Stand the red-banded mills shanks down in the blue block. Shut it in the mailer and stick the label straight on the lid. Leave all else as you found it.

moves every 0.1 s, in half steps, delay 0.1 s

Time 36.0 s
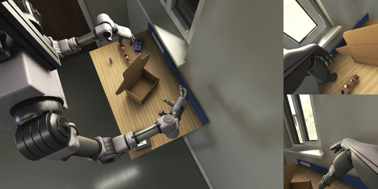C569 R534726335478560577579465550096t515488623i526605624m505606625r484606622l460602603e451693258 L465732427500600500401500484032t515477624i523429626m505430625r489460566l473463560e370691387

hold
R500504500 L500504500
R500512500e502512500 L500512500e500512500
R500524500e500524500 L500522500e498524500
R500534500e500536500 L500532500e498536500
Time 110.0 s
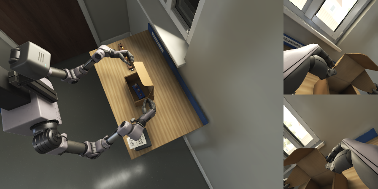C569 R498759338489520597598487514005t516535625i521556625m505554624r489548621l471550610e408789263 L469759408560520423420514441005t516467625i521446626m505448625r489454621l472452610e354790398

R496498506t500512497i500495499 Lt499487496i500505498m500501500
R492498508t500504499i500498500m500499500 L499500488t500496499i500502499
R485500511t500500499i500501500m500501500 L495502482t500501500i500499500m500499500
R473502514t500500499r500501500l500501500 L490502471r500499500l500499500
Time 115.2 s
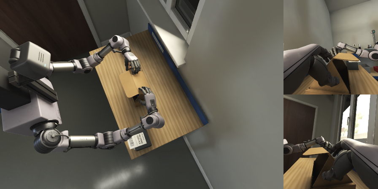C569 R486763349446560558513437577062t515510625i524586626m505587625r486583621l465581610e437770277 L469763392502561420437563546060t515490625i524414626m505415625r486418622l465418609e384770410

Ri500502499
Rm500501500 L500500500
L500500502
L501494510496496504500
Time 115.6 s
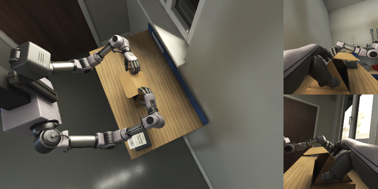C569 R486763349446561557511438577069t515505625i524589625m505588625r485588621l463589609e438770277 L468763392501561421438562547068t515495625i524411626m505412625r486412622l464414609e384770410

L501484518493490510500
Ri500499500 L487468519487484521500
R498500500 L472454510480478529500i500501500
L465450492476472533500
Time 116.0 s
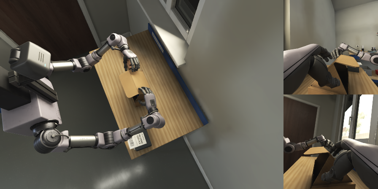C569 R486763349446561557511438577069t515505625i524589625m505588625r485588621l463589609e438770277 L466756395502554416425556534068t515495625i524411626m505412625r486412622l464414609e378772413

R496502500i500498501 L468456472474470536500
L489478451474472534500
L511500439476474529500
L515510449481480523500
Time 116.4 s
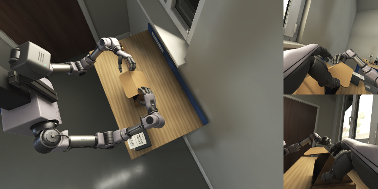C569 R486763349446561557511438577069t515505625i524589626m505588625r485588621l463589609e438770277 L463750386510539409408539507068t515495625i524412626m505412625r486412622l464414609e370781405

Ri500498500 L512510465489488515500
L509516485498494502500
Ri500497500 L506524500505498490500
L506526504509498483500
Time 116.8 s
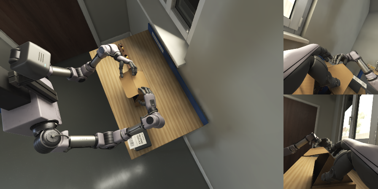C569 R486763349446561557511438577068t515505625i524588626m505588625r485588621l463589609e438770277 L466754382514537408407537500068t516495625i524412626m505412625r486412622l464414609e370784398

L508522504513496481500t499500499
L510520505515492483500
L510522505515488487500
R498502500 L508522508515484489500t498499500
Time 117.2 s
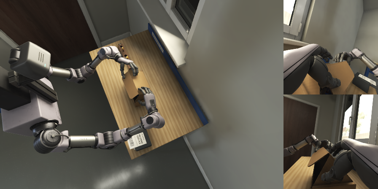C569 R486763349446561557511438577068t515505625i524588626m505588625r485588621l463589609e438770277 L468758383522543412411546500068t517495624i524412626m505412625r486412622l464414609e369785396

R498504498498498498500 L509522510515480489500
R498504496496496496500 L508520508515482489500t497500500
R496504496496494496500 L506518504515486489500t496500500
R496506496496494494500 L502518502512492491500
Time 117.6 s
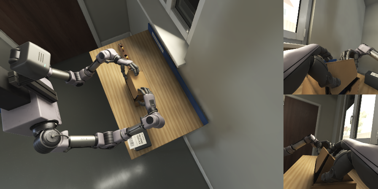C569 R485764348445563555509439579068t515505625i524587626m505588625r485588621l463589609e438770277 L470763384537550421416554494068t517495624i524412626m505412625r486412622l464414609e366787391

R496508494496494494500i500501500 L500516500510496493500t495500500
R494510494496494494500 L496516496510498493500
R494512494494492494500 L494516494512498493500t495499500
R492514494494494494500 L492512494
